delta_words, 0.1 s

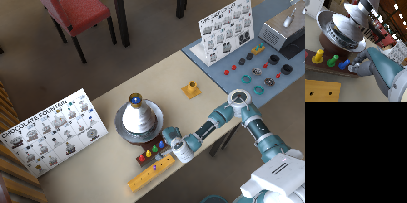R 41 1136 452, -4 99 17, -35 -17 92, 3, tips 15 38 125, 24 53 125, 6 60 126, -10 43 56, -22 42 51. Base. Camera 1222, -3 86 51, 100 3 0

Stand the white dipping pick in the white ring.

R left 1 down 5 close 3t499513495i500498499m500489495r500500500l500500500 B500500500
